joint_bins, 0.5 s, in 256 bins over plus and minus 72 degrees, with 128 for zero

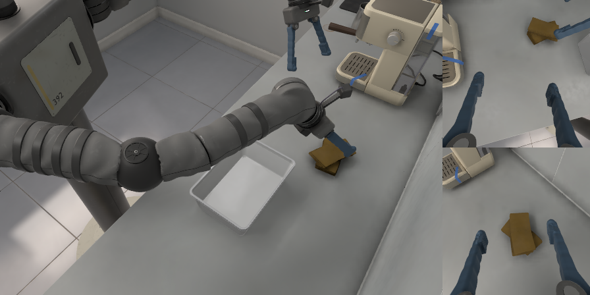R joints 84 -1 -82 49 -123 59 -5, 764 144 118, 50 44 -75, 67 -74 1, 119. L joints 91 61 -84 81 -103 81 -44, 661 378 167, 38 -32 -87, -65 -76 0, 124. Camera 641 -480 776, -18 59 -79, 96 29 0

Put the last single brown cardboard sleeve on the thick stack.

130 143 128 158 120 136 142 255 128 128 128 128 128 128 128 255
